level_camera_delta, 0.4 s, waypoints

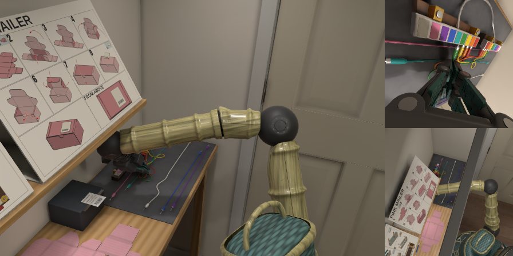R -137 727 1013, 31 76 57, 23 -64 73, 1. Base. Camera 763, 3 48 88, 100 -6 0

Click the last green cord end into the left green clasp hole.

R489500503500500500499 B500500500
